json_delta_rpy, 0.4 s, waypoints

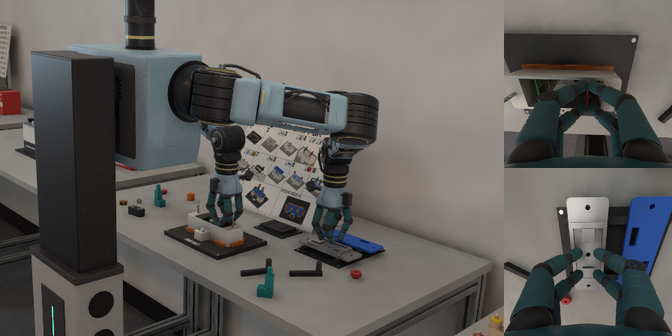R 499 -180 874, 0 0 -100, 100 1 0, 14, tips 19 -15 131, 19 15 131, -19 15 131, -19 -15 131. L 333 44 884, 0 3 -100, 1 -100 -3, 0, tips 18 5 130, 19 -6 130, -19 -7 130, -19 5 130. Base. Camera -663 -1141 1422, 66 71 -25, 74 -67 4

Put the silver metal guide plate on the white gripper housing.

{"right": {"position": {"x": 0.0, "y": 3.3, "z": -10.9}, "grip": 0.57, "thumb": {"thumb_x": 0.0, "thumb_y": -30.1, "thumb_z": 0.0}, "index": {"index_x": 0.0, "index_y": 29.7, "index_z": 0.0}, "middle": {"middle_x": 0.0, "middle_y": 30.7, "middle_z": 0.0}, "ring": {"ring_x": 0.0, "ring_y": -29.8, "ring_z": 0.0}}, "left": {"position": {"x": 0.1, "y": 0.0, "z": -0.7}, "thumb": {"thumb_x": 0.0, "thumb_y": -17.2, "thumb_z": -9.1}, "index": {"index_x": 0.0, "index_y": 29.3, "index_z": -19.8}, "middle": {"middle_x": 0.0, "middle_y": 28.1, "middle_z": -18.7}, "ring": {"ring_x": 0.0, "ring_y": -26.1, "ring_z": -17.0}}, "base": {"forward": -0.2, "left": 0.1, "turn_left": 0.0}}
